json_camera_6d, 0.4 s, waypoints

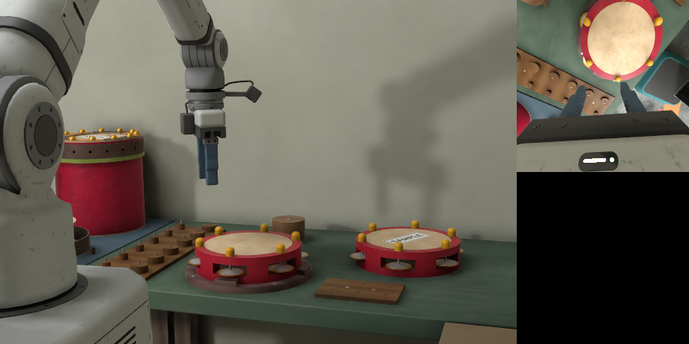R -91 5 1331, 2 98 18, 26 17 -95, 57. Base. Camera 397, -2 -99 -16
{"arm": {"position": [-0.091, 0.005, 1.331], "rotation": [0.966, -0.065, 0.252, 0.259, 0.167, -0.951], "gripper": 0.057}, "base": [0.000, 0.000, 0.000]}

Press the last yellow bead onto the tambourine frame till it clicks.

{"arm": {"position": [-0.097, -0.009, 1.311], "rotation": [0.966, -0.061, 0.251, 0.258, 0.163, -0.952], "gripper": 0.060}, "base": [0.000, 0.000, 0.000]}
